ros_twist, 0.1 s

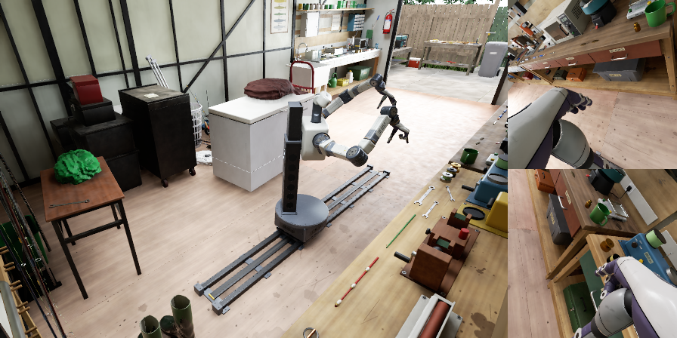R 486 -388 1050, 0 0 -100, 100 0 0, 71, tips 15 -12 123, 15 105 124, 6 44 74, -10 40 66, -21 39 60. L 569 59 1128, 0 0 -100, -100 0 0, 96, tips 15 12 123, 21 -106 124, 4 -106 125, -13 -107 122, -28 -104 102. Base. Camera -397 -2081 1792, 0 88 -48, 100 0 -1

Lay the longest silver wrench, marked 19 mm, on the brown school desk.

right_twist: {linear: {x: 0.020, y: -0.170, z: -0.022}, angular: {x: -0.01, y: 0.00, z: -0.38}}
right_gripper: {position: 0.054}
right_thumb: {thumb_x: 0.000, thumb_y: 0.000, thumb_z: 0.000}
right_index: {index_x: 0.000, index_y: 0.000, index_z: 0.000}
right_middle: {middle_x: 0.000, middle_y: 0.000, middle_z: 0.000}
right_ring: {ring_x: 0.000, ring_y: 0.000, ring_z: 0.000}
right_little: {little_x: 0.000, little_y: 0.000, little_z: 0.000}
left_twist: {linear: {x: 0.000, y: 0.000, z: 0.000}, angular: {x: 0.00, y: 0.00, z: 0.00}}
left_gripper: {position: 0.096}
left_thumb: {thumb_x: 0.000, thumb_y: 0.000, thumb_z: 0.000}
left_index: {index_x: 0.000, index_y: 0.000, index_z: 0.000}
left_middle: {middle_x: 0.000, middle_y: 0.000, middle_z: 0.000}
left_ring: {ring_x: 0.000, ring_y: 0.000, ring_z: 0.000}
left_little: {little_x: 0.000, little_y: 0.000, little_z: 0.000}
cmd_vel: {linear: {x: 0.000, y: 0.000}, angular: {z: 0.00}}
